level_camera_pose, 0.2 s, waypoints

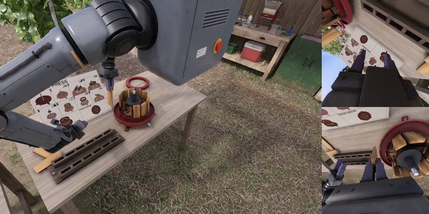R -261 575 844, -1 97 -25, 68 19 71, 11. L -373 685 613, -13 62 77, -63 55 -55, 56. Base. Camera 1610, 5 63 77, 100 -8 0
R435644461499597475568519571011 L407671403487562577437555445056 B500500500

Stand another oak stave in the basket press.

R437648461500600490588504547000 L398674394484572567465560428056
